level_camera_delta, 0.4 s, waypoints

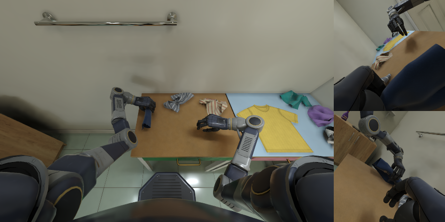R 199 574 284, -43 89 14, -85 -46 27, 24, tips 15 27 124, 24 67 125, 6 66 125, -10 40 66, -21 39 59. L -103 614 433, 40 92 -1, -92 40 0, 13, tips 15 -22 124, 17 -52 126, 4 -49 126, -13 -60 121, -28 -50 110. Base. Head 0 54. Camera 1447, 0 82 58, 100 0 0

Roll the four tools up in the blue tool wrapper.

R500500500500500500501t500499500m500500500r500500500l500500500 L488509500501500506487t501476494i503516494m501508496r500499501l501500500 B501500500 E499500
